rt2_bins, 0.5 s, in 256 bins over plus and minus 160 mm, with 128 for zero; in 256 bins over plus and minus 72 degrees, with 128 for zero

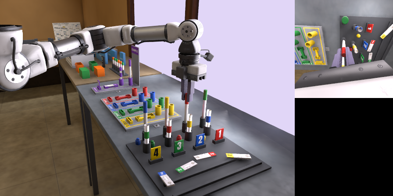R 738 -208 944, 0 -1 -100, 2 -100 1, 13. Base. Camera 147 -703 1239, 60 72 -36, 77 -64 -1

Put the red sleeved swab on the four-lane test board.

0 130 134 178 128 128 128 232 128 128 128
